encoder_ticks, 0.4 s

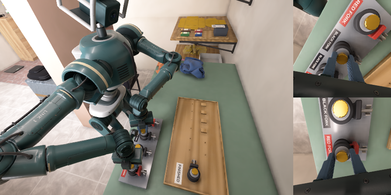R joints 51 98 -79 138 -108 68 121, 244 -357 80, 0 0 -100, 97 23 0, 35. L joints 79 -20 -101 90 -100 83 46, 239 -178 82, 0 0 -100, 91 42 0, 25. Torso joints 414. Base. Camera 423 -552 703, -27 68 -68, 95 30 -7
2630,3157,1146,3621,817,2824,3430,35,2950,1823,896,3072,909,2989,2572,25,414,0,0,2048

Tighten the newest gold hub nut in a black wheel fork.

2671,3157,1107,3621,816,2828,2839,35,2980,1816,876,3073,936,2959,2003,12,415,0,0,2048
